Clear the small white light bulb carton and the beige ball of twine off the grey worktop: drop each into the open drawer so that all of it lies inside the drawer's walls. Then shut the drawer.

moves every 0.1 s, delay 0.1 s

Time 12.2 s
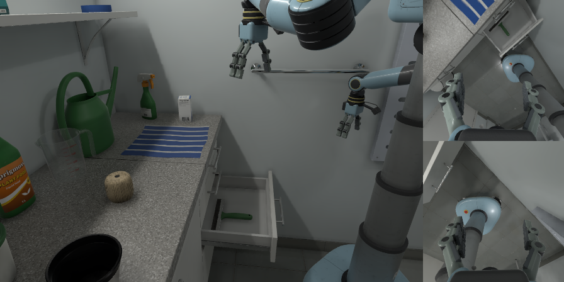C526 R654626539500600500580500560104e701536482 L534540460501600500580499559104e552500384

hold
L496499499
L490498497500499501500
L478497494499497501500
L466496491499495502500
L455494488499493503500
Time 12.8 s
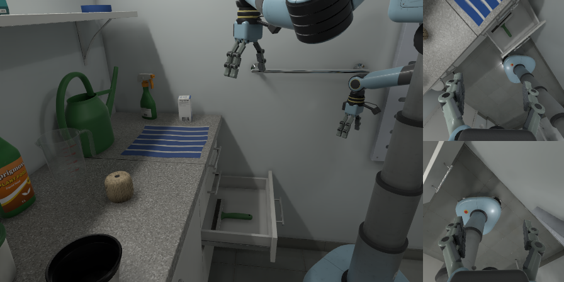C526 R654626539500600500580500560104e701536482 L526539458500600499578501562104e549495383

L448492484500492504500
L445490481500492504500
L444489479501492504500
L445489479501492504500
L446489477502491505500
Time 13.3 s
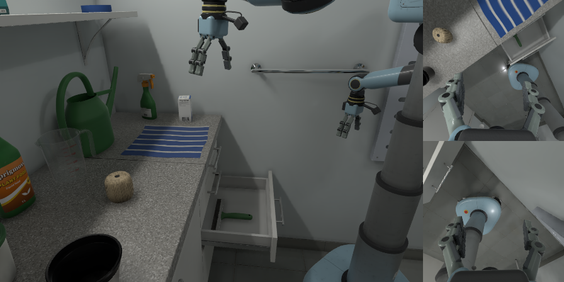C526 R654626539500600500580500560104e701536482 L499535450495600500569504572104e543483381

L448488475502491506500
L448488473503491506500
L449487472503492506500
L449487471504492506500
L450486469504492507500
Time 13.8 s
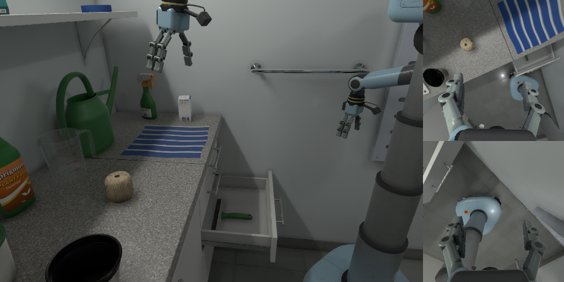C526 R654626539500600500580500560104e701536482 L473530438487599504557504582104e540477382

L452486467505491508500
L454486466505491508500
L455486466505491508500
L460487469505492508500
L467489473504493508500
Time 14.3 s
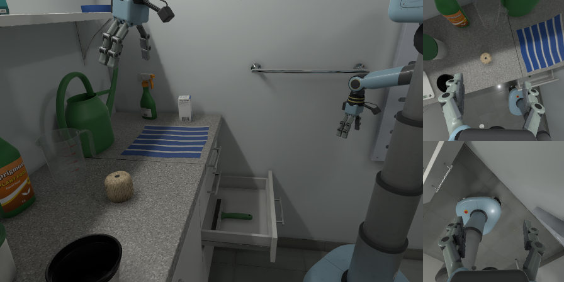C526 R654626539500600500580500560104e701536482 L450523422476596511545501589104e537474385

L476491479503495507500
L484494485502496505500
L491497492
hold
hold
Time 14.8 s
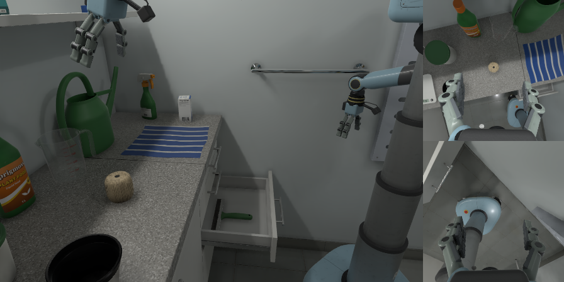C526 R654626539500600500580500560104e701536482 L442521416469594514539500592104e536473387

hold
hold
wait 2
R500501500 L500501500
R500504500e500504500 L500504500e500503499
R501509500e500510500 L501508500e500508498
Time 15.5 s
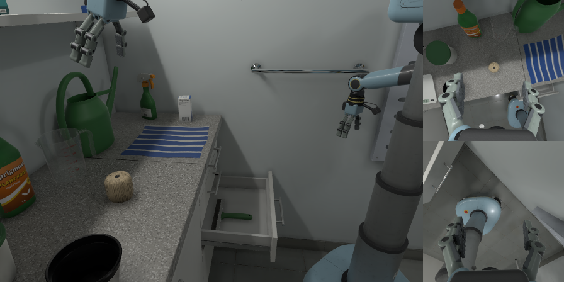C526 R654626539500600500580500560104e701536483 L442521416469594513539500592104e536474387

R501514500e501515499 L501513500e500514498
R501518500e501519499 L500518500e500518499
R500522500e500521500 L500522500e500521500
R500526500e499522502 L500526500e500523500
R500526500e499522502 L500527500e501523500
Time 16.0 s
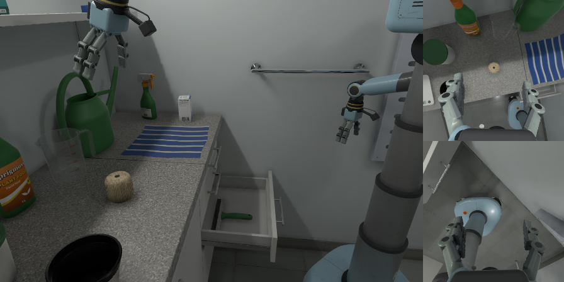C526 R654635539500600500580500560104e701545483 L442530416469594513539500592104e536483386

R500524500e500522501 L500524500e500522500
R500521500e500522500 L500521500e500521499
R500521500e500522500 L501520500e500521499
R501520500e500522499 L501520500e500521499
R500521500e500522500 L500521500e500521499
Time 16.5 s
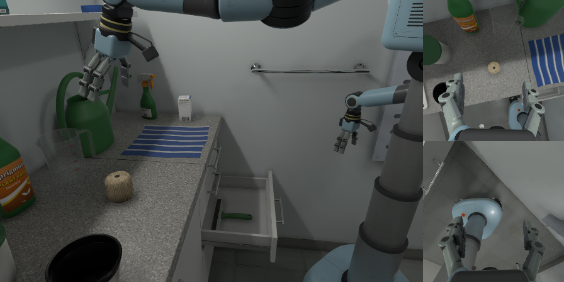C526 R654647539500600500580500560104e701556483 L442542416469594513539500592104e536494386

R500521500e500522500 L500521500e500521499
R500523500e500522500 L500523500e500522499
R500522500e500523500 L500521500e500522499
R501523500e500523500 L500522500e500522500
R500521500e500522500 L500521500e500521499
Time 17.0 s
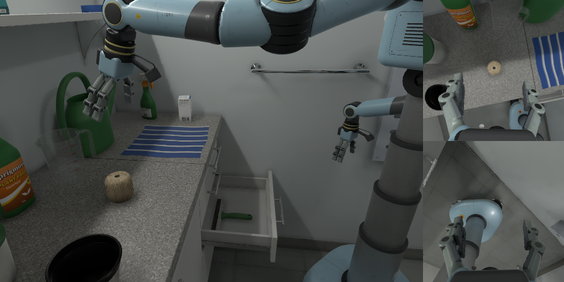C526 R654658539500600500580500560104e701568483 L442553416469594513539500592104e536505386

R501521500e500522500 L501521500e500521499
R500522500e500522500 L500522500e500521499
R501522500e500522500 L500522500e500521499
R500521500e500522500 L500521501e500521499
R500521500e500522500 L500520500e500521499
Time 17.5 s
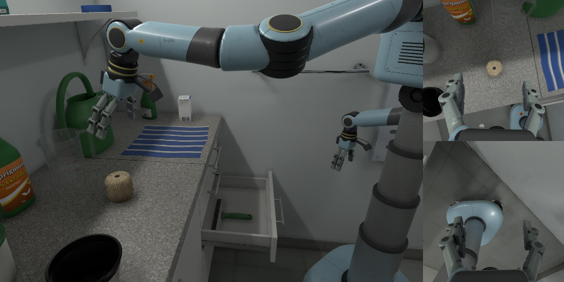C526 R655669539500600500580500560104e701578483 L442564416469594513539500592104e536516386

R500522500e500522500 L501522500e500521499
R500520500e500522499 L500521500e500520499
R500521500e500522500 L500521500e500521499
R501521500e500522499 L500520500e500520499
R501522500e500522500 L501521500e500520498
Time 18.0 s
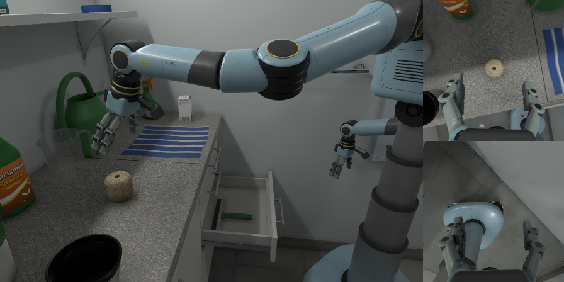C526 R654680539500600500580500560104e701589483 L442575416469594513539500592104e536526386

R500521500e500522500 L500521500e500520498
R500522499e500522500 L500521500e500520498
R500521500e500522500 L500521500e500520498
R500519500e500522499 L501519500e500518498
R500516500e501522498 L501516500e500517497
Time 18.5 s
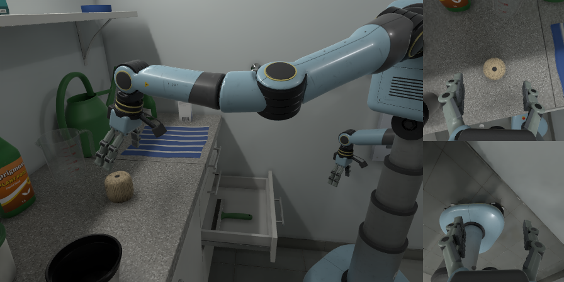C526 R655691539500600500580500560104e701600483 L442586416469594513539500592104e536536385

R500511500e501517497 L500511500e500512498
R500506501e500510499 L500506500
hold
R500501500
hold
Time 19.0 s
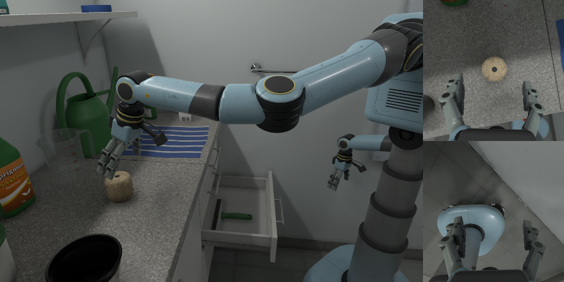C526 R654695539500600500580500560104e701605482 L442589416469594513539500592104e536539385

hold
hold
L499503501
L498508501
L497517502501500500500
L497524503
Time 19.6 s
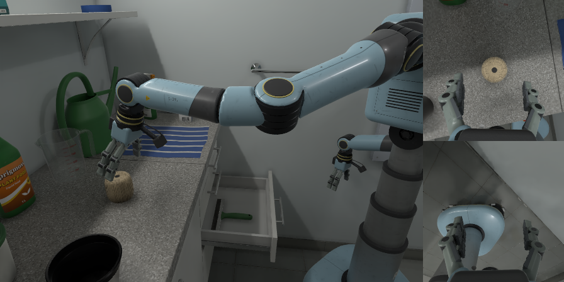C526 R654695539500600500580500560104e701605482 L441593416469594514540500592104e536542387

L495528503
L494529503
L493527503
L494524502
L494518502
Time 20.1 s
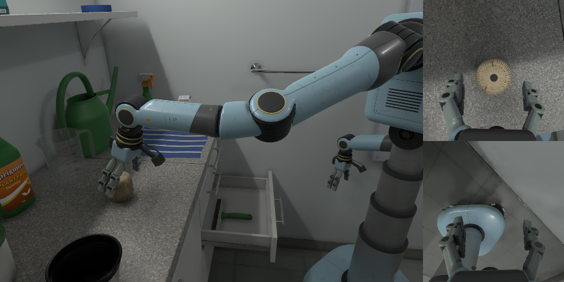C526 R654695539500600500580500560104e701605482 L438606418469594514540499592104e534550396

L495514502499500501482
L497509501
L499507500
hold
hold
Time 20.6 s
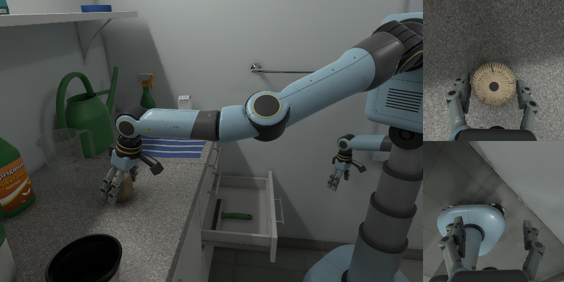C526 R654695539500600500580500560104e701605482 L437611419468594514540500592086e534552400

hold
L500499500500500500479
hold
hold
hold
hold
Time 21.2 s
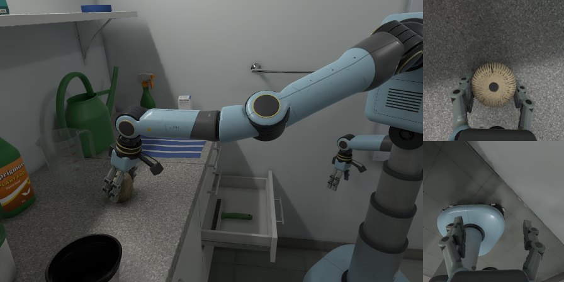C526 R654695539500600500580500560104e701605482 L436611419468594514540500592070e534552401

L500495500
L500490500
L500482500
L501477500
L501478500
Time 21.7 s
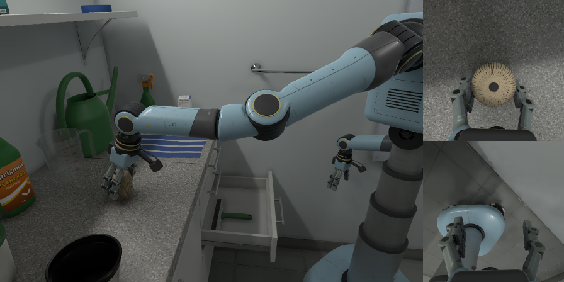C526 R654695539500600500580500560104e701605482 L436606419468594514540500592069e533550398

L500484500
L500491500
L500496500
hold
hold
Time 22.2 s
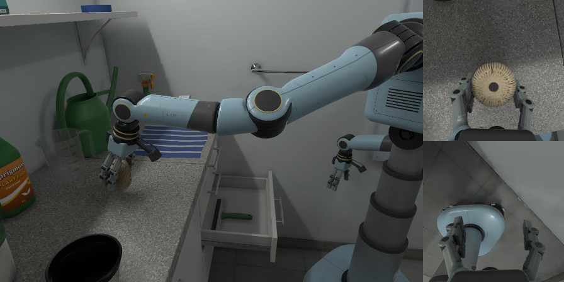C526 R654695539500600500580500560104e701605482 L436601419468594514540500592069e533549397

L505499505500501499500
L511499512499503498500
L520498523497507497500
L529498533496510496500
L537497539496511495500
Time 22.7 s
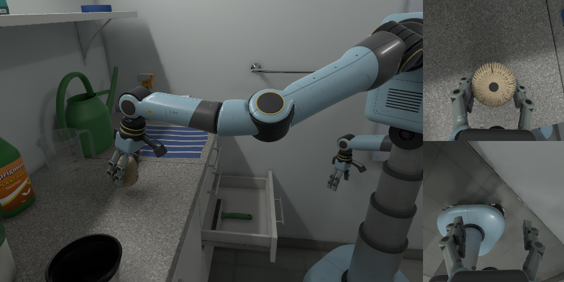C526 R654695539500600500580500560104e701605482 L444601427472595512547502588069e535550394

L542497541496512495500
L545497542497513495500
L547498541497513496500
L548499539498513496500
L549499538498513496500
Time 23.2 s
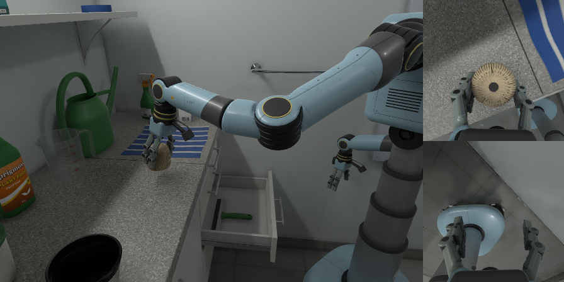C526 R654695539500600500580500560104e701605482 L467600445480597510564505576069e538551388

L550500537499513497500
L551501536499513498500
L552503533499513498500
L552505532500513498500
L552509531501513498500
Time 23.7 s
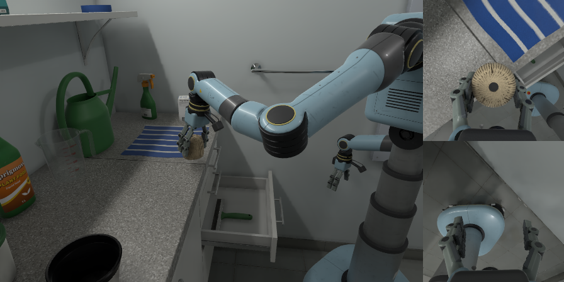C526 R654695539500600500580500560104e701605482 L492601461484598511580506560069e542557387

L552513530502513498500
L550520529503514499500
L547527528504514499500
L542536526505514499500
L536541524505513499500
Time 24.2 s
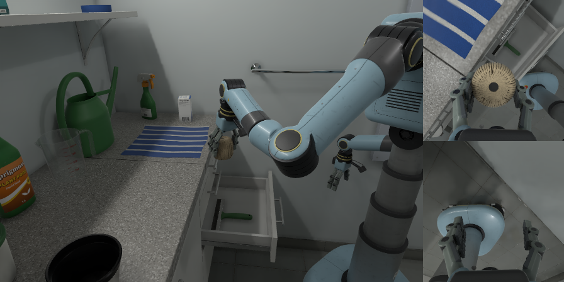C526 R654695539500600500580500560104e701605482 L516612474489597519591502540069e552574391

L531547522505513500500
L527549521505512500500
L524550521505512501500
L521549520505511501500
L518544517504509501500
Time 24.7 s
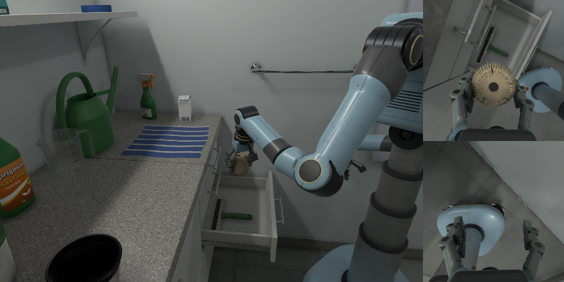C526 R654695539500600500580500560104e701605482 L530636485495595530598499520069e572593399

L514537513503507501500
L510525509503505501500
L506516506502504501500
L503507502
hold
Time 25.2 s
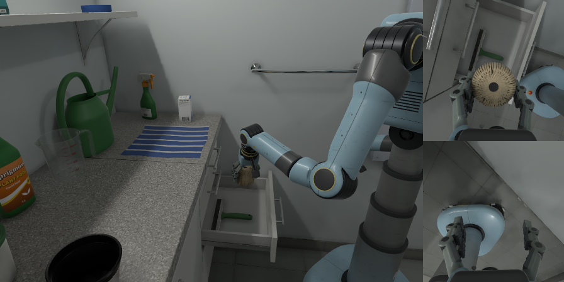C526 R654695539500600500580500560104e701605482 L535649490496594534599500512069e581598403

L500499500
hold
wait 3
R500503500 L500502500
R500508500e500508500 L500508500e500507500
R501514499e500515499 L500514499e499515499
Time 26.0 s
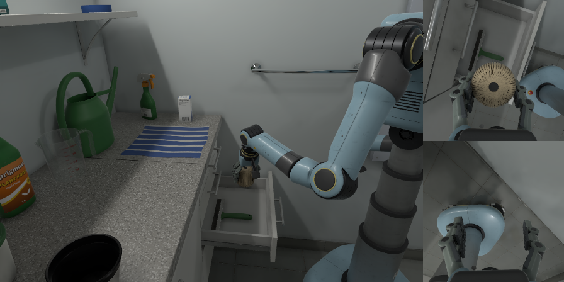C526 R654696539500600500580500560104e701606483 L535649490496594534599500512069e581599404

R501520499e501521498 L501520499e499521498
R500524499e500522501 L500523499e500522499
R500528500e499523503 L501527500e501523501
R500527500e499523502 L500527500e501523501
R501524500e500523501 L500524500e500523500
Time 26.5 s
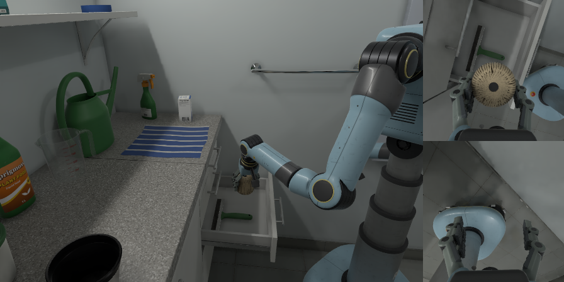C526 R655708539500600500580500560104e700617483 L535661490496594534599500512069e581610403

R501521500500500500500e500522500 L500522500e499522499
R501520500e500522499 L500520500e498521499
R500522499e499522500 L501521500e498522499
R500523499e499522500 L500522500e498522499
R500522499e499522500 L500522500e498522499
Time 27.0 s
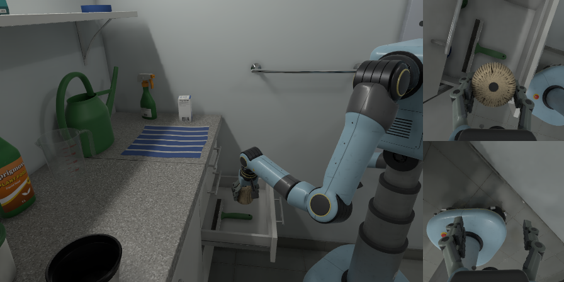C526 R655719538500600500580500560104e700628483 L535673489496594534599500512069e580621403

R500521500e500522500 L500521500e498521499
R500521500e500522500 L501520500e498521499
R500521500e500522500 L501521500e498521499
R500521500e500522500 L500521500e497521499
R500522500e499522500 L500522500e497521499
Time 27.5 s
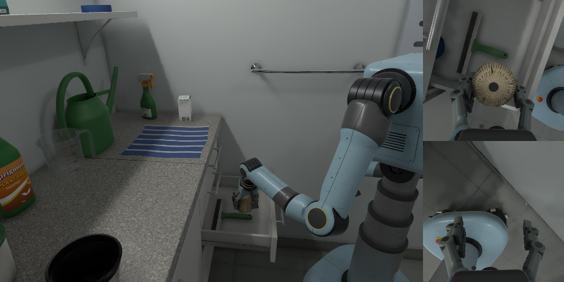C526 R655730538500600500580500560104e700639483 L535684489496594534599500512069e580632402

R500522500e499522500 L500521500e497521499
R500521500e500522500 L500520500e497521499
R500521500e500522500 L500520500e497521499
R500520500e500522500 L500520500e497521499
R499517501e500522498 L500517500e495520498
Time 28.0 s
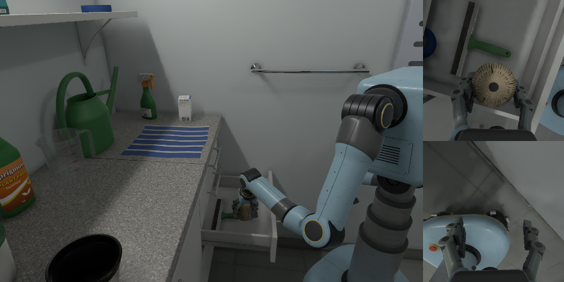C526 R655741538500600500580500560104e700650482 L535695490496594534599500512069e579642402

R499512501e500518498 L499511500e494516497
R499506501e500510499 Le496509498
hold
hold
L501501500
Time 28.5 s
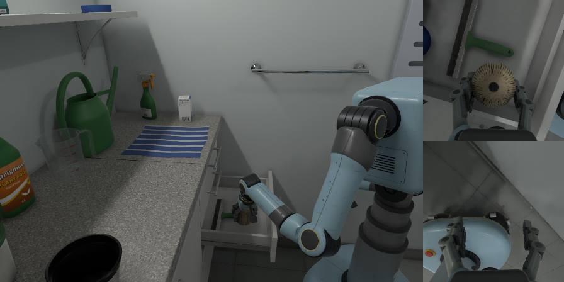C526 R654745539500600500580500560104e700654482 L535698490496594534599500512069e577647401

hold
hold
L500504500
L500509500
L500516499
